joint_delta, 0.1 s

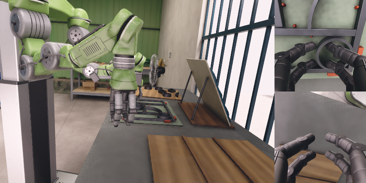R joints 23 8 89 17 117 151 -24, 522 -384 126, 0 0 -100, -47 88 0, 17, tips 18 -16 147, 18 17 147, -18 16 146, -18 -16 146. L joints 5 -28 86 55 69 -157 74, 445 227 27, -6 -1 -100, -98 -18 6, 17, tips 19 17 146, 18 -16 146, -18 -16 146, -18 19 146. Torso joints 673. Base. Camera 639 -847 314, -16 97 -21, 98 17 7

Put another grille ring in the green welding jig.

R500500500500500500500499t500500500i500500500m500500500r500500500 L500501544460516482516499t500499500i500500500m500500500r500497500 B500500500
